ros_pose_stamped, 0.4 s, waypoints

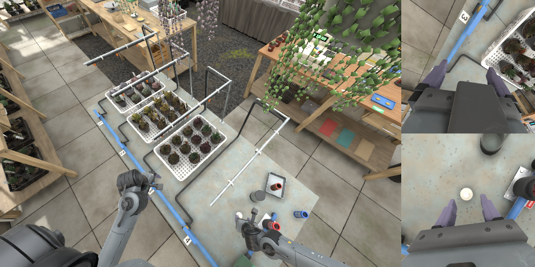R 286 -198 76, 30 6 -95, 19 -98 0, 56. L 234 289 249, 9 -8 -99, 99 5 9, 94. Base. Camera 220 26 1002, 45 19 -87, 40 -92 0
right_pose: {position: {x: 0.2865, y: -0.1983, z: 0.0755}, orientation: {x: -0.984, y: -0.094, z: -0.153, w: 0.014}}
right_gripper: {position: 0.0563}
left_pose: {position: {x: 0.2342, y: 0.2887, z: 0.2494}, orientation: {x: 0.688, y: 0.723, z: 0.001, w: 0.061}}
left_gripper: {position: 0.0940}
base: {forward: 0.0000, left: 0.0000, turn_left: 0.000}

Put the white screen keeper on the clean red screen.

right_pose: {position: {x: 0.2957, y: -0.1920, z: 0.0381}, orientation: {x: -0.984, y: -0.094, z: -0.153, w: 0.015}}
right_gripper: {position: 0.0394}
left_pose: {position: {x: 0.2341, y: 0.2892, z: 0.2496}, orientation: {x: 0.688, y: 0.723, z: 0.001, w: 0.061}}
base: {forward: 0.0000, left: 0.0001, turn_left: 0.000}
